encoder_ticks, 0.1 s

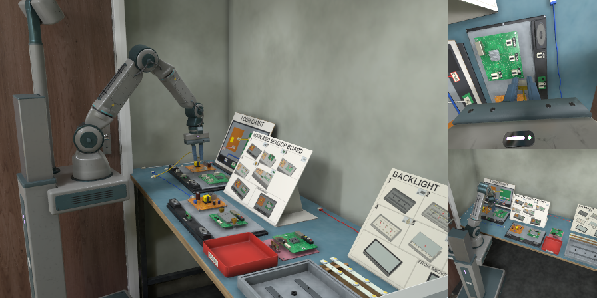R joints 18 31 22 110 -22 40 -61, 549 -17 945, 5 -5 -100, -98 21 -6, 19. Torso joints 547. Base. Camera -392 -1655 1431, 54 81 -23, 83 -55 0
2250,2405,2293,3295,1803,2502,1355,19,547,0,0,2048

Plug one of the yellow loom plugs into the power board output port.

2129,2375,2186,3346,1630,2570,1455,0,547,0,0,2048
